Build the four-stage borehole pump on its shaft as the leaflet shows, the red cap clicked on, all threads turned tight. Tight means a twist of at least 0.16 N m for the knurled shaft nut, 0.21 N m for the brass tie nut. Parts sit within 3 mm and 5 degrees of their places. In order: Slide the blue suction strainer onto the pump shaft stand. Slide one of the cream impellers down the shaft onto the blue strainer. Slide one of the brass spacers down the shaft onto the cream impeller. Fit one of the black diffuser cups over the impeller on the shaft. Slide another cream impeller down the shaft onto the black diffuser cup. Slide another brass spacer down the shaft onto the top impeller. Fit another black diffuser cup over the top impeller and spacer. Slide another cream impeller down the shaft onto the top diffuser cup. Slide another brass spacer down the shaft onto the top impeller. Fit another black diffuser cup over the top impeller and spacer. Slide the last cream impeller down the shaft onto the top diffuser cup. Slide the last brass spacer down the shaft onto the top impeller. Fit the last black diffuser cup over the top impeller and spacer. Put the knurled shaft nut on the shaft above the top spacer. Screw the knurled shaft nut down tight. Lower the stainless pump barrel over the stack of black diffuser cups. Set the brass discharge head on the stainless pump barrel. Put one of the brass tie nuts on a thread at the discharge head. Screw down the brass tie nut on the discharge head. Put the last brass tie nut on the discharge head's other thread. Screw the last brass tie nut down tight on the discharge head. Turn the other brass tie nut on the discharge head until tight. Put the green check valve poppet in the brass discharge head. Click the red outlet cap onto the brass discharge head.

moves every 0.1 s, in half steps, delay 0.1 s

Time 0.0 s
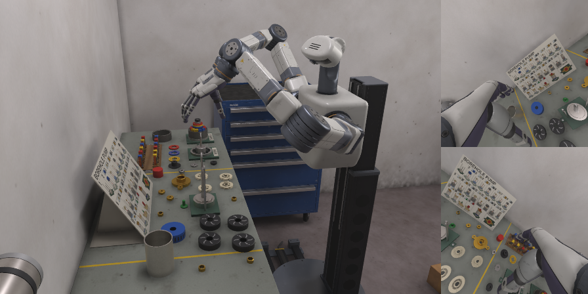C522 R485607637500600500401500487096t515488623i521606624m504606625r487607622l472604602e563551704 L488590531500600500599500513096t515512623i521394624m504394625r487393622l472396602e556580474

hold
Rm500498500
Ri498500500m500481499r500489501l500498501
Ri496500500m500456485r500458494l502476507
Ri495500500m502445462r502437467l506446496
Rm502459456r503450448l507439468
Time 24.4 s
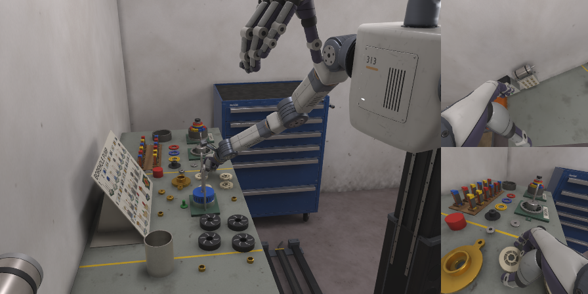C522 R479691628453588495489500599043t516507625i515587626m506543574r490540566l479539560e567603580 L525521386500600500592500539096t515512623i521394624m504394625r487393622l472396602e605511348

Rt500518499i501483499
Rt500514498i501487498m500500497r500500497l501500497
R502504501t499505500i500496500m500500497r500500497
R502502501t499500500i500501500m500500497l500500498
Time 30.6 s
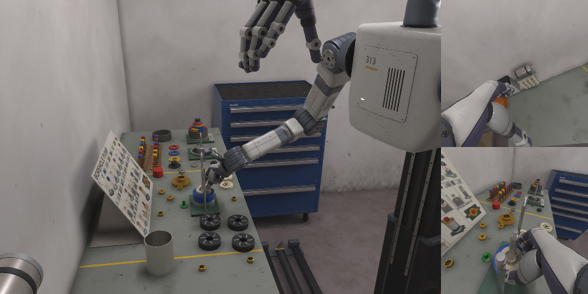C522 R485675567452587493489502599036t516512625i515582626m506544567r490542560l479540555e583609577 L525521386500600500592500539096t515512623i521394624m504394625r487393622l472396602e605511348

hold
Rt500498500m500500501
hold
Ri500501500
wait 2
R516490502t500511500i500490500m500500506r500500506l500499505
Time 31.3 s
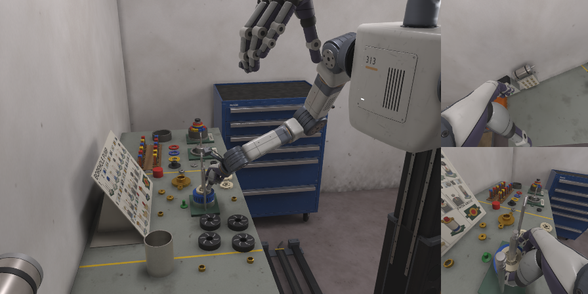C522 R485675567452587493489502599041t516508625i515585626m506544568r491541560l479540555e583609577 L525521386500600500592500539096t515512623i521394624m504394625r487393622l472396602e605511348

R537480504
R566478514501504498500t500510500i500490500m500500505
R585484524501506498500t500508500i500494500e564472533
R597504533502508496500t500502500i500494500e570470531
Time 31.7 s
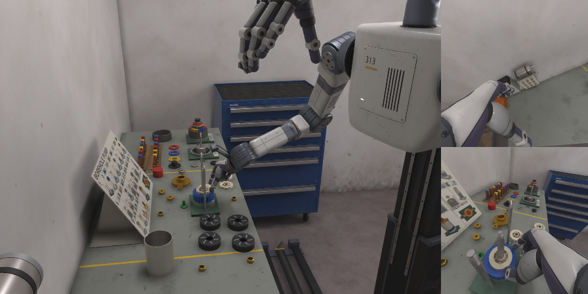C522 R496671570452588495492502600024t515520625i515574626m506543574r491541566l479539559e593606582 L525521386500600500592500539096t515512623i521394624m504394625r487393622l472396602e605511348

R591526537502508496500t500503500e563478520
R575550533502512494500t500502499i500496499e548496498
R557562525502512494500t500506499i500493499m500500498r499500498l500501498e529508486
R533560514502510496500t500502500i500499500m500500501r499500500l501500500
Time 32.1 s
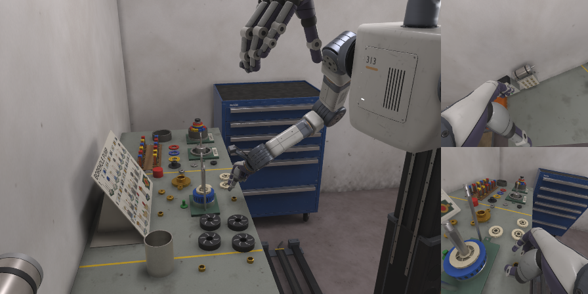C522 R512680576455589499499500600017t516524624i515568625m506543574r490541566l479539559e603603583 L525521386500600500592500539096t515512623i521394624m504394625r487393622l472396602e605511348

R513548505502506496500m500500501l500500501
R502526501
hold
hold
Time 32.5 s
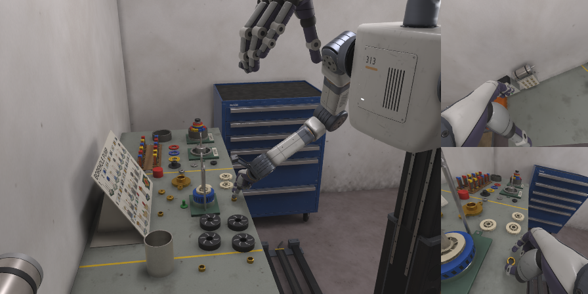C522 R514686577456590501501500600017t515525624i516569626m506543574r490541566l478539560e602606580 L525521386500600500592500539096t515512623i521394624m504394625r487393622l472396602e605511348

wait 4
R500510500
R500520500
R501526498
R500524500
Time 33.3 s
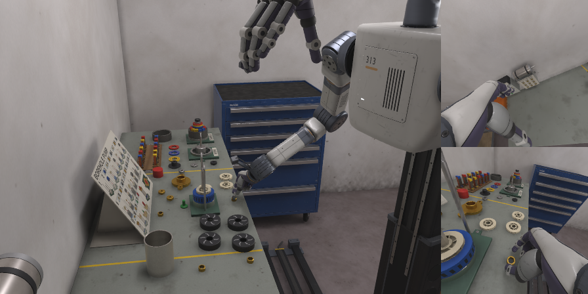C522 R514688577456590501501500600017t515525624i516569626m506543574r490541566l478539560e602607579 L525521386500600500592500539096t515512623i521394624m504394625r487393622l472396602e605511348

hold
R502506501
hold
Rt500505500i500494500
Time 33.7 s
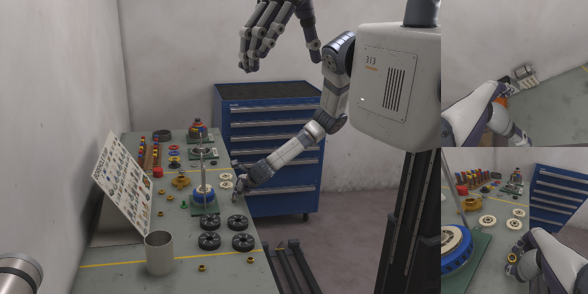C522 R514691577456590501501500600017t515525624i516569626m506543574r490541566l478539560e602608578 L525521386500600500592500539096t515512623i521394624m504394625r487393622l472396602e605511348

hold
Rt500505500i500494500
Rt499505500i500494500
Rt499500500i500497500
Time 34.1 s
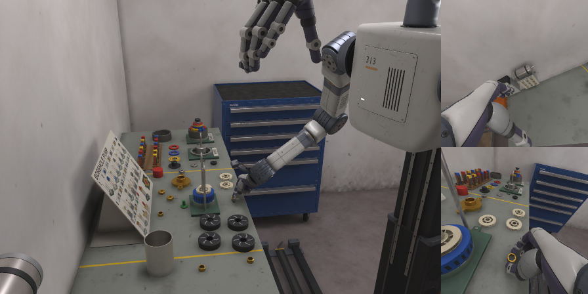C522 R514691577456590501501500600009t516529625i516564626m506543574r490541566l478539560e602608578 L525521386500600500592500539096t515512623i521394624m504394625r487393622l472396602e605511348

Rt500504499i500494498m500500499r500500499l501500499
Rt501507498i501492497m500500497r500500497l501500497
hold
Rt501510498i501492498m500500497r500500497l501500497
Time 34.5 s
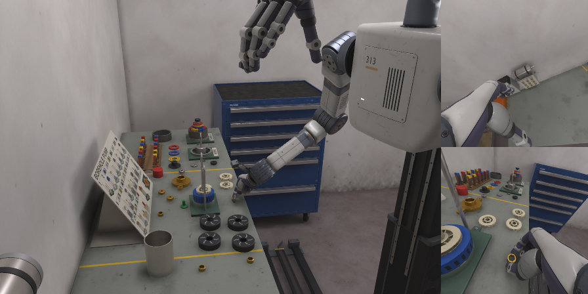C522 R514691577456590501501500600008t515529625i515561625m506543573r490541564l479539558e602608578 L525521386500600500592500539096t515512623i521394624m504394625r487393622l472396602e605511348

Rm500500497r500500497l501500498
Rm500500497l501500498
Rt500508498m500500497r500500497l500500498
hold
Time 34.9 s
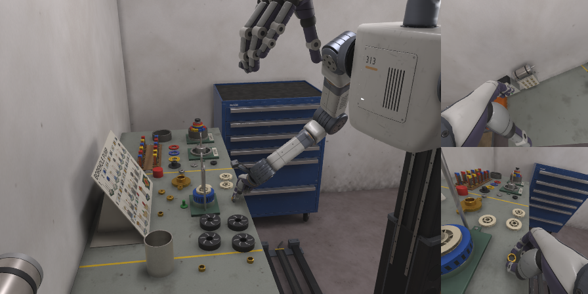C522 R514691577456590501501500600008t515530625i515562626m506544569r490540561l479539555e602608578 L525521386500600500592500539096t515512623i521394624m504394625r487393622l472396602e605511348

R500498500m500500497r500501497l500501498
R500486500
R499468502e503484519
R497440501t501508498m500501498r500501499l500501499e506474528
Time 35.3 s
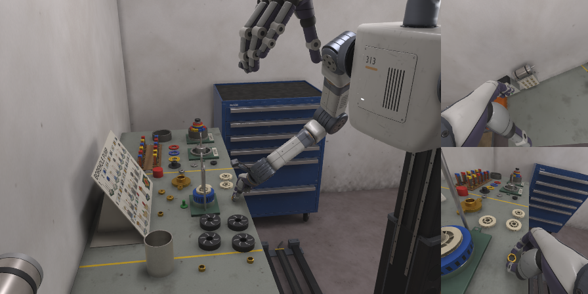C522 R514688577456590501501500600008t515530625i515562626m506544566r490541558l479540553e602607579 L525521386500600500592500539096t515512623i521394624m504394625r487393622l472396602e605511348

R496420498e508470533
R486406492500496500500e502470533
R472400489500494500500e489472532
R457402483500492500500e473476528
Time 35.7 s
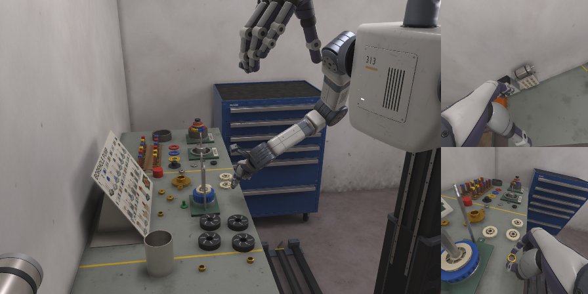C522 R512670576456590500499500600008t515530625i515562626m506545565r490542558l478541552e602601586 L525521386500600500592500539096t515512623i521394624m504394625r487393622l472396602e605511348

R446406478500490500500e462480523
R443410476500488500500e455484520
R441410476500488500500e451484519
R440420478500488500500e447488513
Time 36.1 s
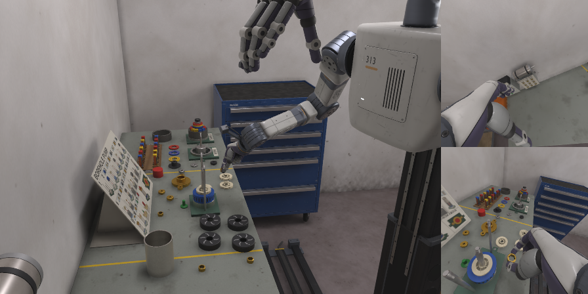C522 R501652571457590497492500600008t515530625i515562626m506545565r490542558l478541552e594597590 L525521386500600500592500539096t515512623i521394624m504394625r487393622l472396602e605511348

R435430480499490502500e439492505
R435464484500494500500e440504493
R436494487e444512484
R451518493e460516481
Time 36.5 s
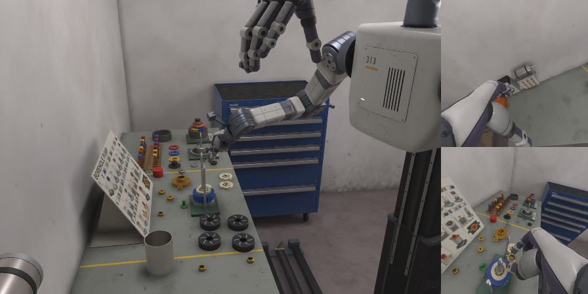C522 R488643568457590495487500599008t515530625i515562626m506545565r490542558l478541552e582597589 L525521386500600500592500539096t515512623i521394624m504394625r487393622l472396602e605511348

R472528495e480514485
R492522499
hold
R502500501
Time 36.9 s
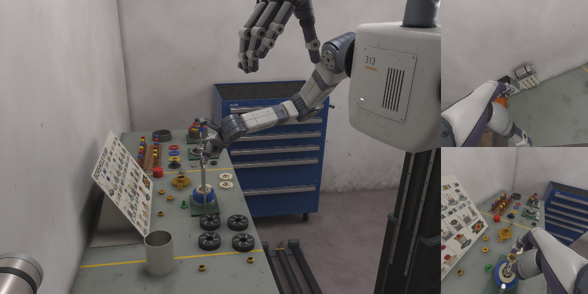C522 R484647567457590495487500599008t515530625i515562626m506545565r490542558l478541552e579599587 L525521386500600500592500539096t515512623i521394624m504394625r487393622l472396602e605511348

hold
hold
hold
hold
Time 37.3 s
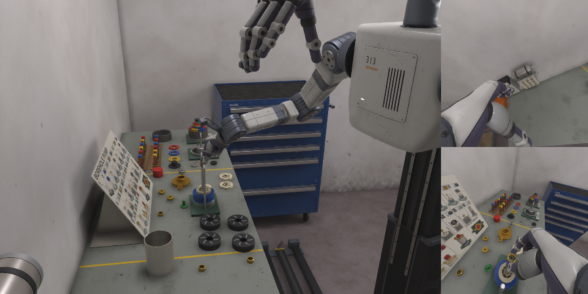C522 R484647567457590495487500599008t515530625i515562626m506545565r490542558l478541552e579599587 L525521386500600500592500539096t515512623i521394624m504394625r487393622l472396602e605511348

hold
hold
hold
hold
R500510500499500502500
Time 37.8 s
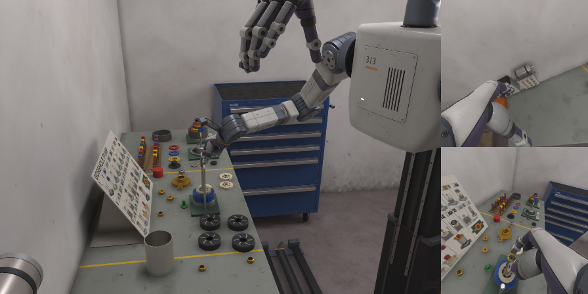C522 R484647567457590495487500599008t515530625i515562626m506545565r490542558l478541552e579599587 L525521386500600500592500539096t515512623i521394624m504394625r487393622l472396602e605511348

R502520501
R502528501
R502528501
R500528500
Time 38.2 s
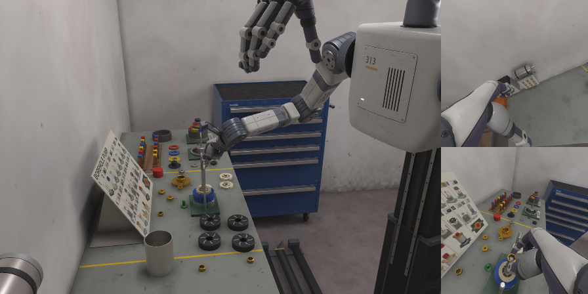C522 R484651567456590494487500599008t515530625i515562626m506545565r490542558l478541552e581601586 L525521386500600500592500539096t515512623i521394624m504394625r487393622l472396602e605511348

R500528500
R500532500
R500538500e501506492
R500550500e500510489
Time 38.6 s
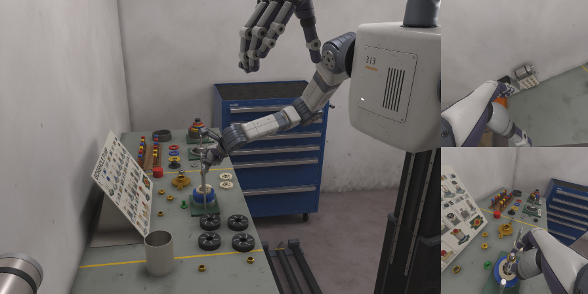C522 R484658567456590494487500599008t515530625i515562626m506545565r490542558l478541552e581603584 L525521386500600500592500539096t515512623i521394624m504394625r487393622l472396602e605511348

R500556500e500514485
R500556500
R500548500
R500534500
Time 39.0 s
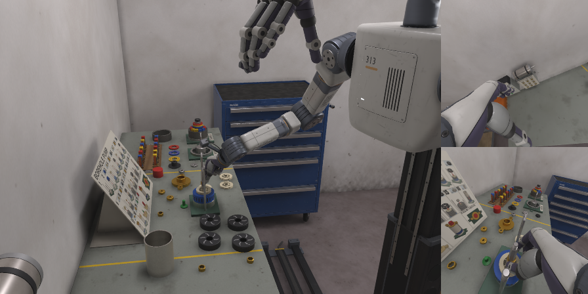C522 R484669567456590494487500599008t515530625i515562626m506545565r490542558l478541552e581606581 L525521386500600500592500539096t515512623i521394624m504394625r487393622l472396602e605511348

R500524500t501506498i501494498
R502514501t500502500i500498500
Rt500499500i500501500
Rt500497500i500503500
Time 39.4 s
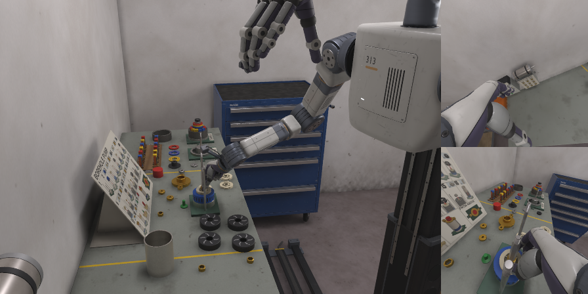C522 R484672567456590494487500599010t515529625i515563626m506545565r490542558l478541552e581607579 L525521386500600500592500539096t515512623i521394624m504394625r487393622l472396602e605511348

Rt500495500i500505500
Rt500494500i500507500m500500502r500500503l501498502
Rt500497500i500505500m500497505r500500504l501498503
Rm500498505r500499503l500499506
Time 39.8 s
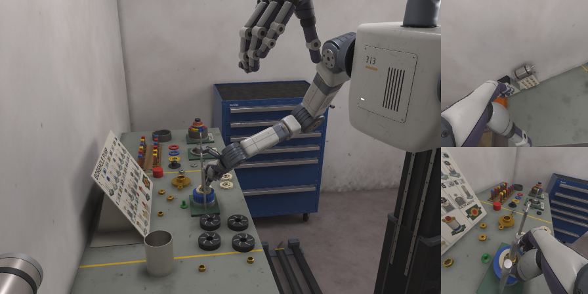C522 R484672567456590494487500599018t515523625i515569626m507544567r490542560l479539554e581607579 L525521386500600500592500539096t515512623i521394624m504394625r487393622l472396602e605511348

Rt500501500m500500506r500500502
Ri500499500r500500502l500500503
Rm500501503r500500502
Rm500500502r500500502l501500501
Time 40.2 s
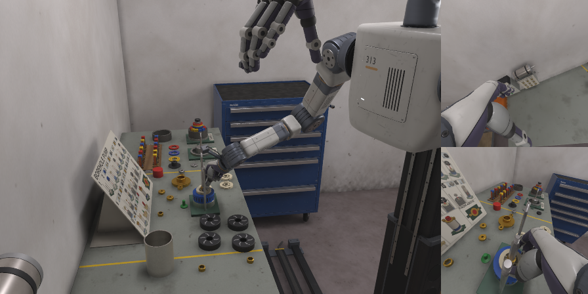C522 R484672567456590494487500599017t515524625i515569626m507543573r490541564l479539559e581607579 L525521386500600500592500539096t515512623i521394624m504394625r487393622l472396602e605511348

Rr500500502
hold
Rr500499502
hold
R509494499500498500500t500490500i500510500
R528482501t500478500i500522500
R553476492499492502500t500474499i500526499e541476532
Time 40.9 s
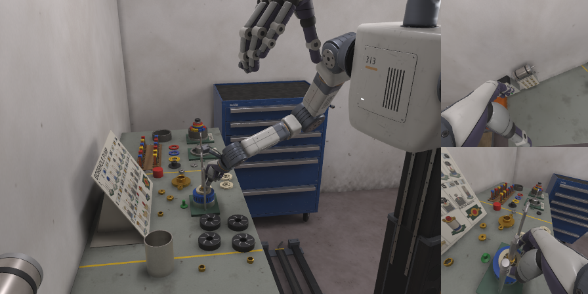C522 R486671567456590494486500599031t515515625i515579626m507543574r490540566l479539559e583606581 L525521386500600500592500539096t515512623i521394624m504394625r487393622l472396602e605511348

R575480475499482502500t500481499e558468539
R585492451499472502500e562468534
R580506427498462504500e555476525
R571522412498454504500e543482516
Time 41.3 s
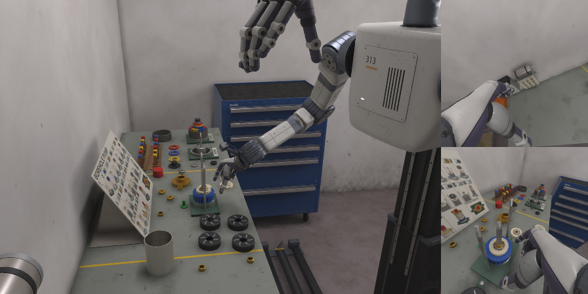C522 R502669558456589486469500595059t515496624i515597625m507543574r490540566l479539559e594600587 L525521386500600500592500539096t515512623i521394624m504394625r487393622l472396602e605511348

R567530411497452503500e537488509
R563540416497450503500e530490506
R556552426497450503500e520494504
R542556446498454504500e509498499
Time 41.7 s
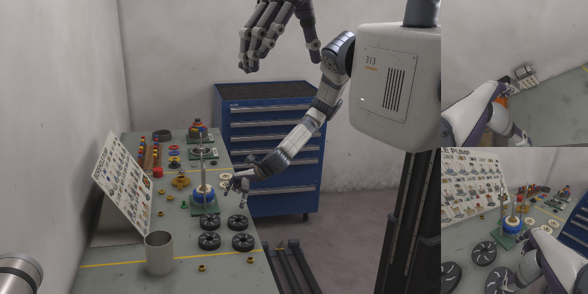C522 R515676540462587470439500579059t515496624i515597625m507543574r490540566l479539559e600599588 L525521386500600500592500539096t515512623i521394624m504394625r487393622l472396602e605511348

R523554470498466504500e501502498
R508538490497480501500
R501520498
R499504502500498500500
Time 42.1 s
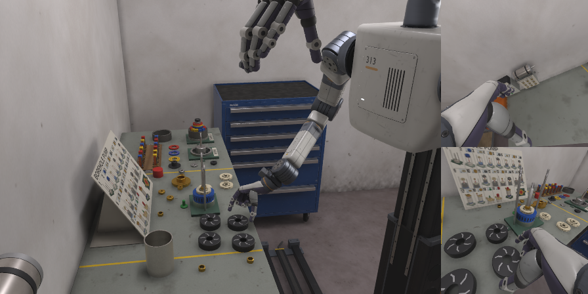C522 R518684536466587463426500567059t515496624i515597625m507543574r490540566l479539559e600599588 L525521386500600500592500539096t515512623i521394624m504394625r487393622l472396602e605511348

hold
hold
hold
hold
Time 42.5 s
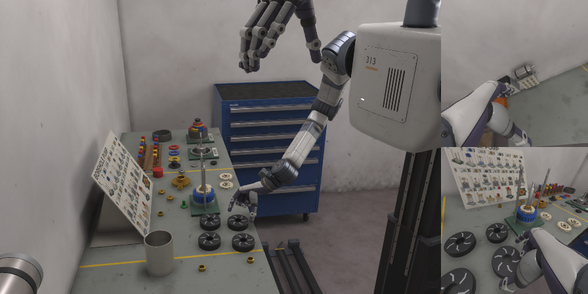C522 R518684536466587463426500568059t515496624i515597625m507543574r490540566l479539559e600599588 L525521386500600500592500539096t515512623i521394624m504394625r487393622l472396602e605511348

hold
R498512499
R498522499t500503500i500498500
R500528500t500507501i500493501
R500524500t500504500i500496500
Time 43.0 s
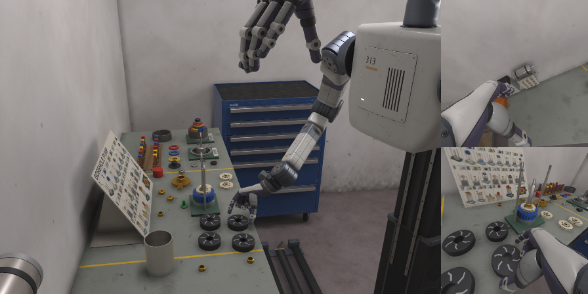C522 R518688536466587463426500568055t515499624i515594625m507543574r490540566l479539559e601601586 L525521386500600500592500539096t515512623i521394624m504394625r487393622l472396602e605511348

R500516500t500507501i500493501r500500499
Rt500500499i500501500r499500500
Rt500499500
Rt500503500i500497500r500500501
Rt500505500i500497500
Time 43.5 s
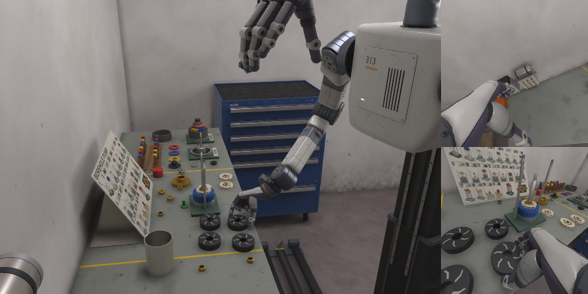C522 R518690536466587463426500568047t515505624i515590626m507543574r490540566l479539559e601602585 L525521386500600500592500539096t515512623i521394624m504394625r487393622l472396602e605511348

Ri500497500
Rt500501500
Rt500507500i500491500m500500499r500500498l500500499
Rt501514500i501484500m500500497r500500497l500500497
Rt501517500i501483500
Rt501519499i501482499m500500497r500500497l501500497
Rm500500497r500500497
Rm500500497l501501498
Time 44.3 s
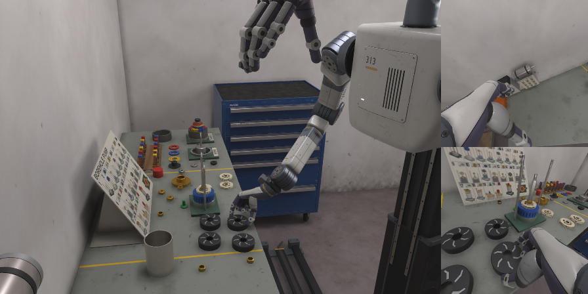C522 R518690536466587463426500568045t515506624i515587626m507544570r490540562l479539556e601602585 L525521386500600500592500539096t515512623i521394624m504394625r487393622l472396602e605511348

Rm500500497r500500497l500500498
hold
R500492500m500500497r500501497l500500498
R500476500500502500500
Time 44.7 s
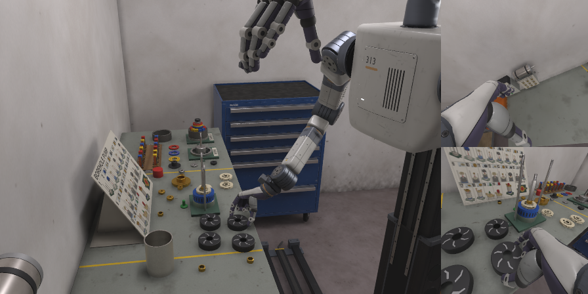C522 R518689536466587463426500568045t515506624i515587626m507544566r490540559l479540553e601602585 L525521386500600500592500539096t515512623i521394624m504394625r487393622l472396602e605511348

R499460502500506500500
R498452504500510500500m500501498r500501498l500501499e499482517
R489444515500518500500e497480518
R480436533500524500500e494478519
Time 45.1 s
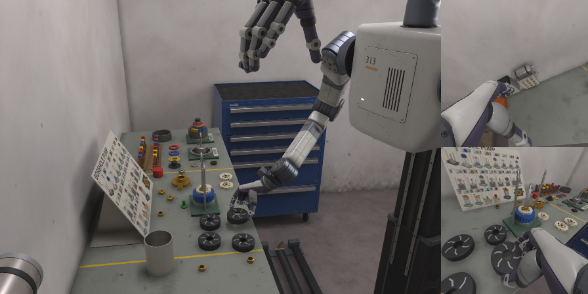C522 R517680538464587466431500573044t515506624i515587626m507544564r490541557l478541552e601598588 L525521386500600500592500539096t515512623i521394624m504394625r487393622l472396602e605511348

R469426548500530500500m500501499r499501499l500501499e493478521
R461418558500534500500e489478521
R460418559500538500500e486480518
R457416562500538500500e483482515
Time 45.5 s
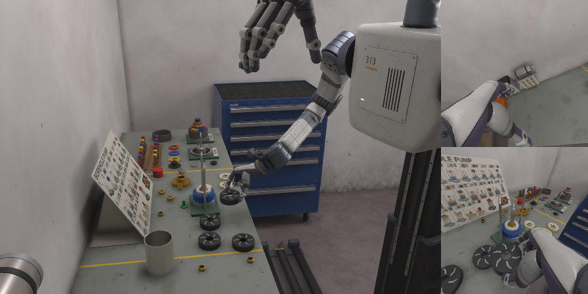C522 R510664549457587475450500587045t515506624i515587626m507545563r490542556l478542551e599594593 L525521386500600500592500539096t515512623i521394624m504394625r487393622l472396602e605511348

R459418563500538500500e480486511
R457418562500536500500e477490510
R455422562502536501500e470496505
R449428557502534501500e462502502
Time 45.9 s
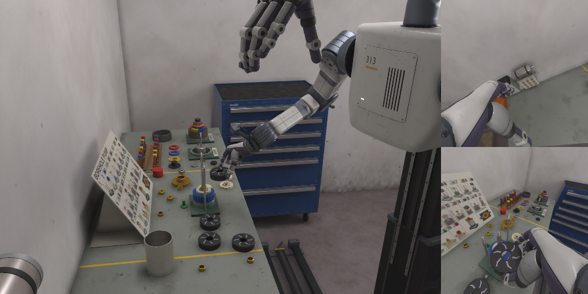C522 R501648562452587487474500596045t515506624i515587626m507545563r490542556l478542551e595591595 L525521386500600500592500539096t515512623i521394624m504394625r487393622l472396602e605511348

R444450542500526500500e453510494
R437480522500516500500e448518485
R444508505e454520481
R461524499e468518483
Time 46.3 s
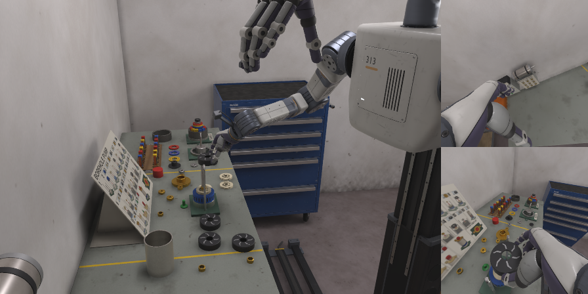C522 R489642568451587493486500599045t515506624i515587626m507545563r490542556l478542551e585594592 L525521386500600500592500539096t515512623i521394624m504394625r487393622l472396602e605511348

R481526499e486514488
R494514498e494508493
Re499502497
hold
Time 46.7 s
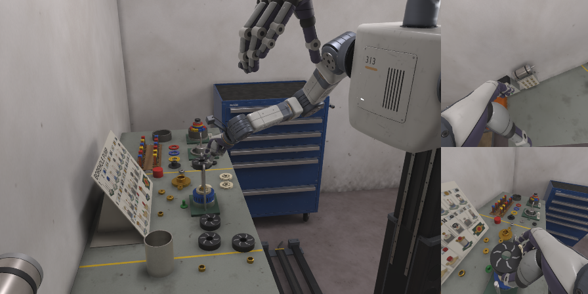C522 R487646568451587493486500599045t515506624i515587626m507545563r490542556l478542551e583596591 L525521386500600500592500539096t515512623i521394624m504394625r487393622l472396602e605511348

hold
hold
hold
hold
hold
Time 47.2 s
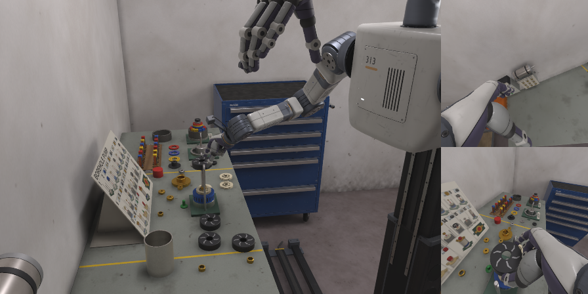C522 R487646568451587493486500599045t515506624i515587626m507545563r490542556l478542551e583596591 L525521386500600500592500539096t515512623i521394624m504394625r487393622l472396602e605511348

hold
R504504502500502506500
R506508502501502509500
R506514500501500509500
R503520499500500506500
